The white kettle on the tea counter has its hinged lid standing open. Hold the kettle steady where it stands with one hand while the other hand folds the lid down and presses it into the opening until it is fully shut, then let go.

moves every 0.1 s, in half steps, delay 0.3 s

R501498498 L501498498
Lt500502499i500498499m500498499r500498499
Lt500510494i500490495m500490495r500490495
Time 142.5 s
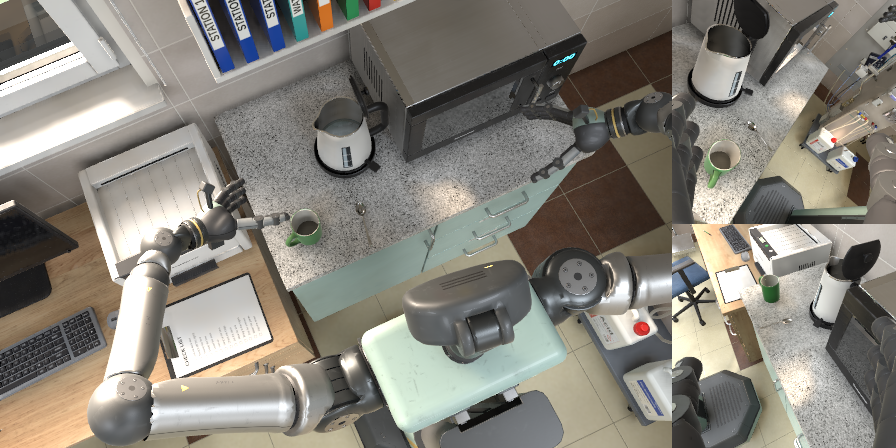C573 R583790384415553499497497600126t500425645i523574647m500574647r477574647e672765311 L436792351569548554572457446126t500576645i523426647m500426647r477426647e408716246

L499500496t500519487i500480489m500480489r500480489
Lt500523483i500476485m500476485r500476485
Lt500519484i500481486m500481486r500481486
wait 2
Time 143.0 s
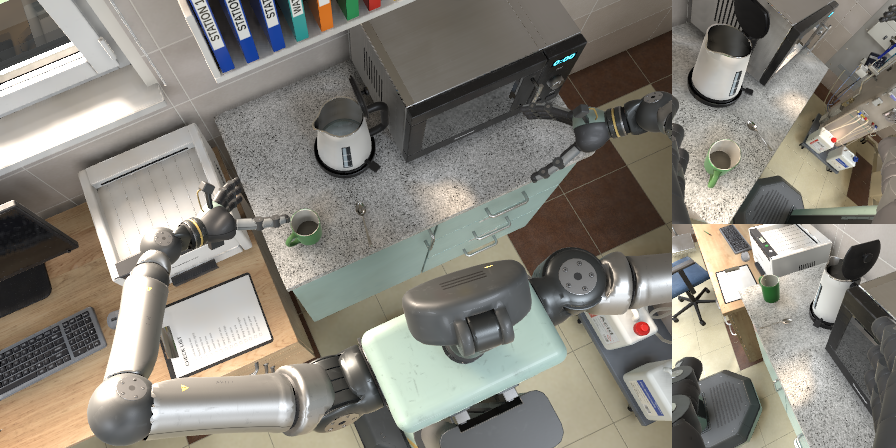C573 R583789384415553499497497600126t500425645i523574647m500574647r477574647e672765311 L436792351569548554572457446126t500587638i523412640m500412640r477412640e408716246

hold
R499500498 L501498496501498498500i500499499m500499499r500499499
R489500503502502499500 L496492493505490495500
R478500511504504499500 L488488484509482490500
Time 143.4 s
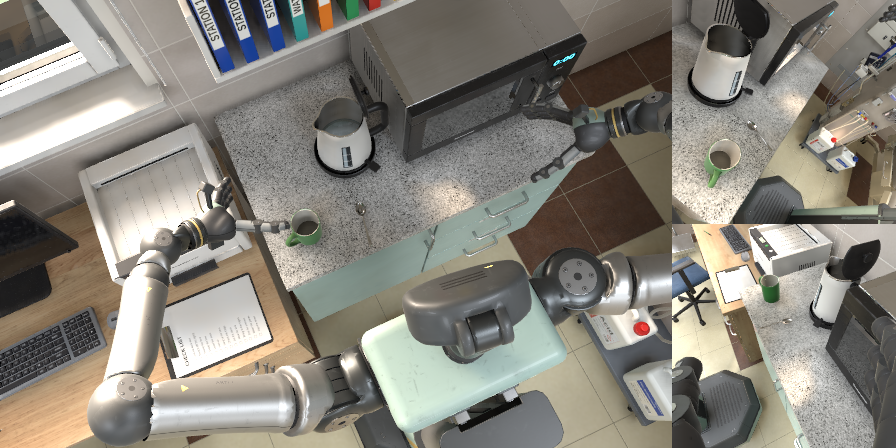C573 R583789384415553499497497600126t500425645i523574647m500574647r477574647e672765311 L436792351569548554572457446126t500601625i523399629m500399629r477399629e408716246

R471500515507504498500 L481490476512476485500
R468500518507504498500 L480496474515472481500
R465498522507506498500 L482506474513472481500
R464500526509506496500 L488520476511472480500
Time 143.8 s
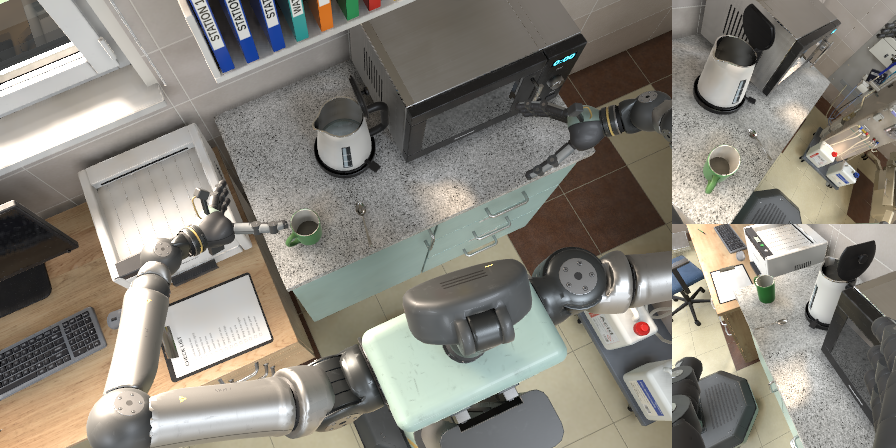C573 R580790386416554502498495600126t500425645i523574647m500574647r477574647e672765312 L434790350566542563575456451126t500601625i523399629m500399629r477399629e408717240

R462502527509506496500 L496534482512472478500
R462502527509506498500 L505550491510472478500
R461502529509508498500 L519568505508474477500
R462502527507508496500 L533582517504476478500
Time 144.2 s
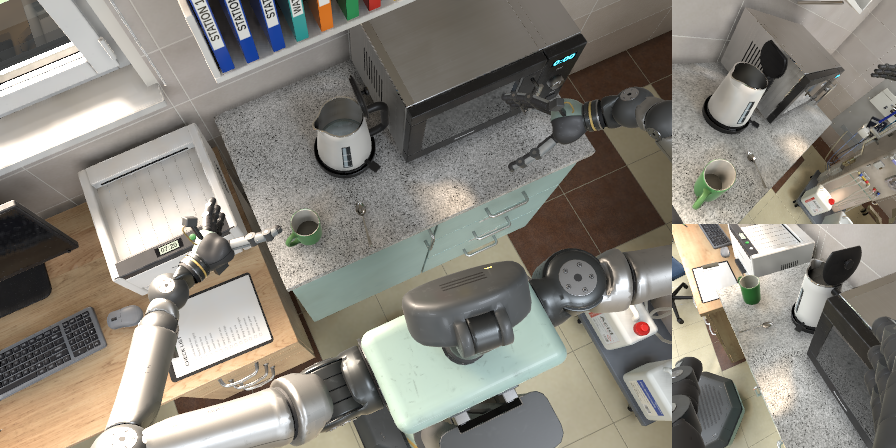C573 R572790392417556508502489599126t500425645i523574647m500574647r477574647e671765318 L431793345555525579577448463126t500601625i523399629m500399629r477399629e406725228

R462502525507506498500 L542580528500482484500
R464502526509506498500 L550572536497486487500
R466502526509506498500 L554562539496490491500
R465500524507506498500 L555556542495492495500
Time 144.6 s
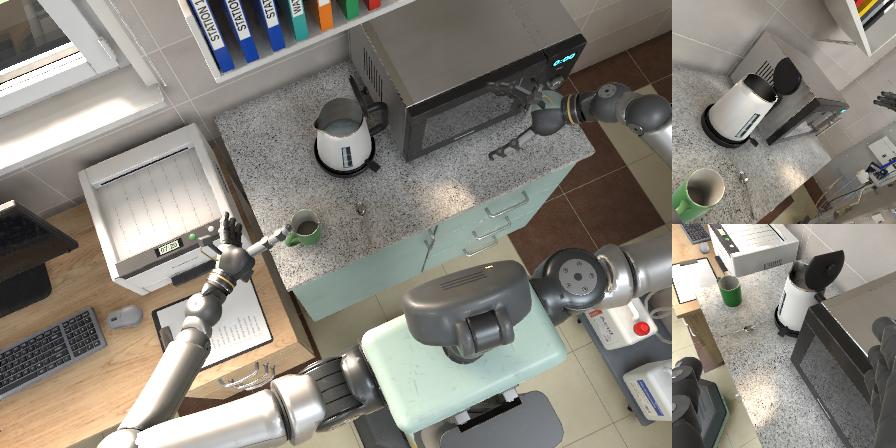C573 R564791399419557515506483598126t500425645i523574647m500574647r477574647e669765327 L435809348543513590573437474126t500602625i523399629m500399629r477399629e398745226

R464500526507506498500 L557552549492494498500
R462502527507506496500 L562550554492496500500
R461504529507506496500 L554540546493498502500e518588548
R461504529507506498500 L544530537493498502500e492526560
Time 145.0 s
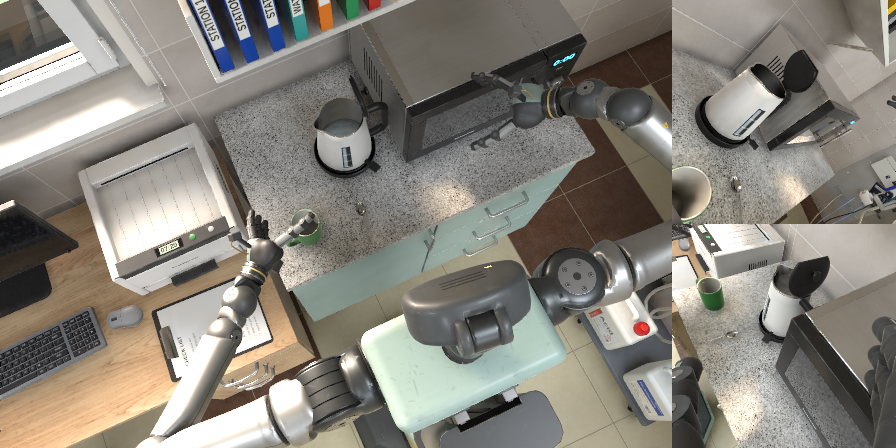C573 R555792405421558522510477597126t500425645i523574647m500574647r477574647e666765335 L447823358536513592571432482126t500602625i523399629m500399629r477399629e398783222

R462502527507504498500 L537524531493498504500e480498565
R462500525507504498500 L536524528493498504500e480494565
R462500525509506498500 L537524531492500506500e482492574
R464502526509506498500 L542526536494500509500e486494583
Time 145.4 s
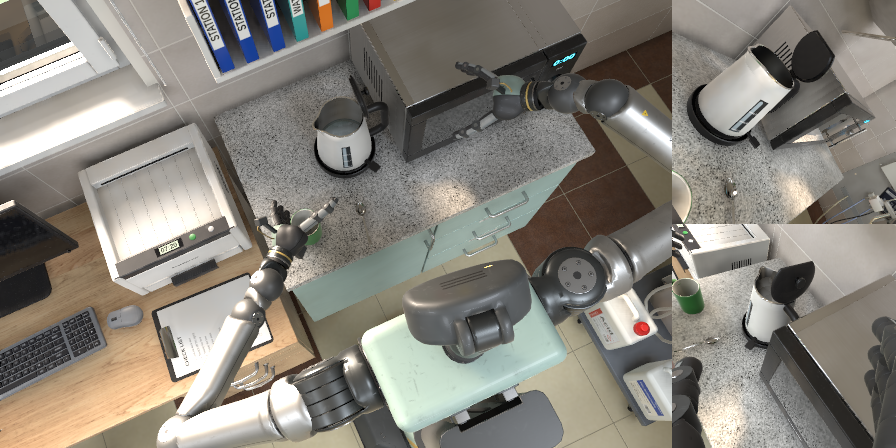C573 R547793412424558528513472595126t500425645i523574647m500574647r477574647e661765345 L458831368534519592572432487126t500602625i523399629m500399629r477399629e403804231

R465502524507506498500 L547528542493500512500e491494595
R467502522505504497500 L552532545490500516500e497494605
R467500524505504497500 L551532549488500522500e503488613
R464500526507504498500 L552534553490500530500e512482623
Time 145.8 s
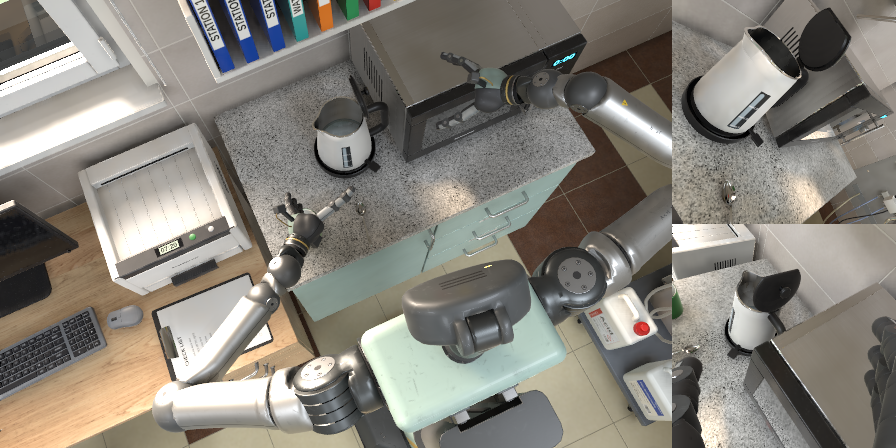C573 R538794419426558534516467593126t500425645i523574647m500574647r477574647e655765354 L467838376533525591576435491126t500602625i523399629m500399629r477399629e399803247

R462500525507504498500 L546534554491500535500e520474627
R464502526507506498500e466498534 L531532548493498535500e521464613
R465500524506506500500e467496530 L514528539495498536500e524460597
R466498520506504500500 L505522535496498536500e528458588
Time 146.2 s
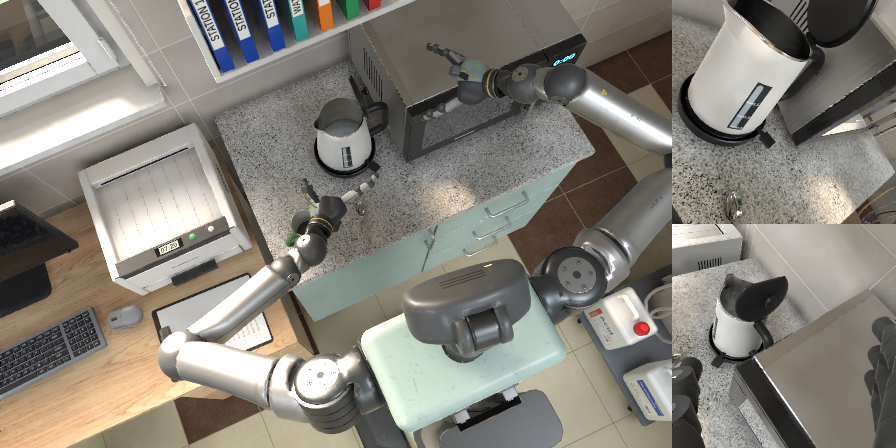C573 R531795425428558538518463591126t500425645i523574647m500574647r477574647e649765362 L479845388527538589587451495126t500602625i523399629m500399629r477399629e400801272

R473500517505504497500 L496520530496496536500e529458578
R476500514 L488516528499496535500e529454570
R478500513502502499500 L483514524502496532500e528462557
R480500511504502499500 L482510520503496528500e527472547
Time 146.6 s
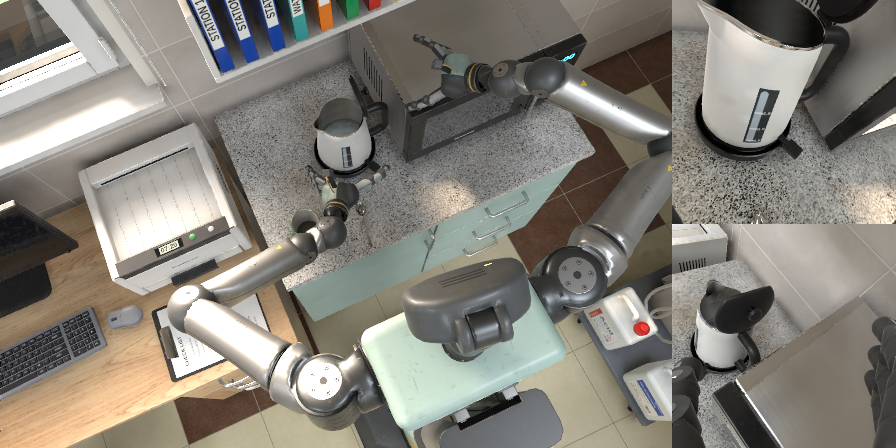C573 R523795431430557543521459589126t500425645i523574647m500574647r477574647e642765369 L481852398513546588597476498126t500602625i523399629m500399629r477399629e405793294

R486498507 L487508511501498519500e517478529
L493502502
hold
hold
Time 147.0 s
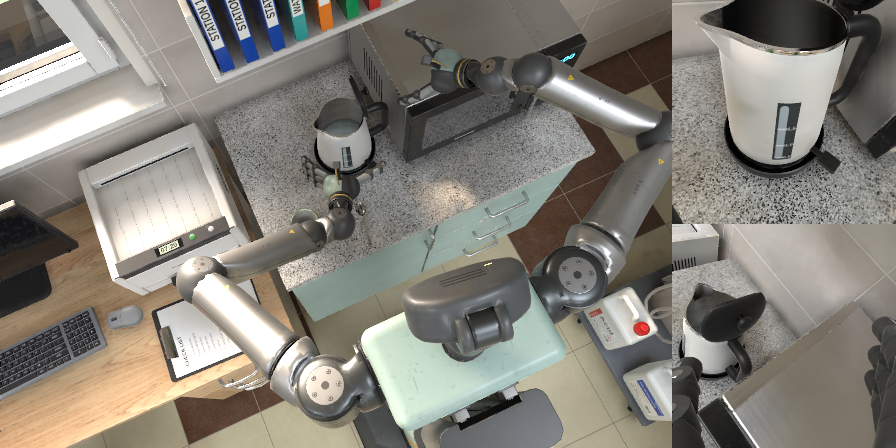C573 R519796435432557545522457587126t500425645i523574647m500574647r477574647e637765373 L478855404500547588600499500126t500602625i523399629m500399629r477399629e411784307

R499498496
hold
R499498496 L499498496
L500498494
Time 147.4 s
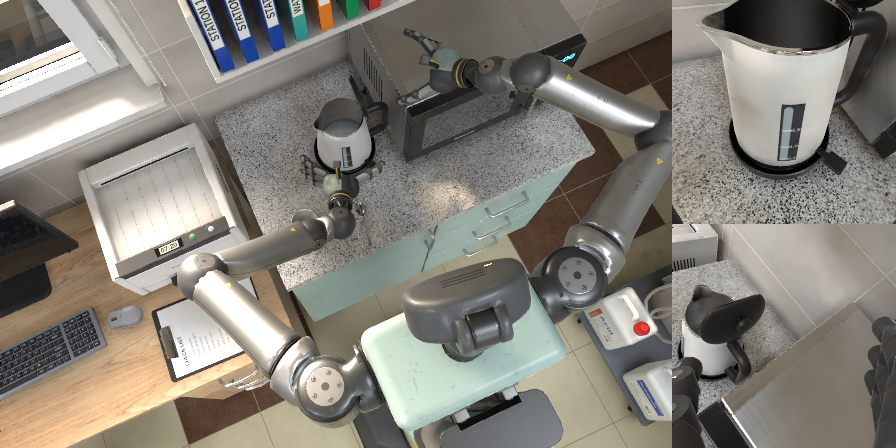C573 R519795435432557545522456587126t500425645i523574647m500574647r477574647e636765373 L477855404500547588600500500126t500602625i523399629m500399629r477399629e412783308

hold
hold
hold
R494502500 L498510522508500500500t500499501i500502501m500502501r500502501e522496527
R489508503 L499524551515498500500t500496504i500506503m500506503r500506503e545496549
